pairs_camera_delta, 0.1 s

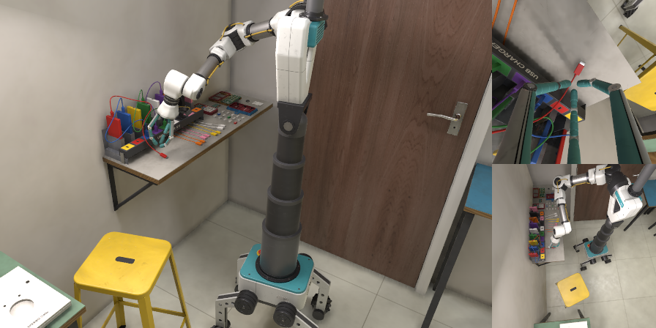R -359 -86 1744, -33 76 56, -26 49 -83, 13, tips 0 -14 199, 11 7 199, -11 6 199. Base. Camera 1737, 4 -85 -52

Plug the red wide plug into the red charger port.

position x=-5 y=+12 z=+9 rotation rx=-0.1 ry=-0.1 rz=+0.2 grip=-1 thumb thumb_x=+0 thumb_y=+0 thumb_z=+0 index index_x=+0 index_y=-1 index_z=+0 middle middle_x=+0 middle_y=+0 middle_z=+0 | base forward=+0 left=+0 turn_left=+0.0
